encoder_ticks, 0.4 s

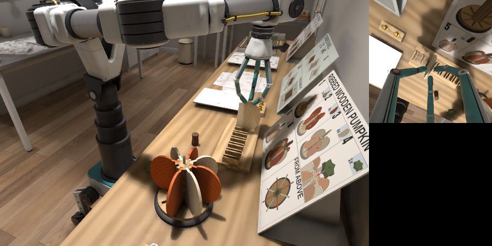R joints 103 11 -92 66 -83 92 -42, 614 60 945, 0 0 -100, 11 -99 0, 22, tips 0 -18 200, 15 9 199, -15 9 200. Torso joints 281. Camera 757 -675 1303, -40 75 -53, 88 48 1
3223,2177,998,2794,1104,3099,1566,22,0,-18,200,15,9,199,-15,9,200,281

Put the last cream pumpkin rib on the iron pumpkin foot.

3206,2179,990,2799,1093,3081,1568,11,0,-11,200,11,7,199,-10,6,200,281
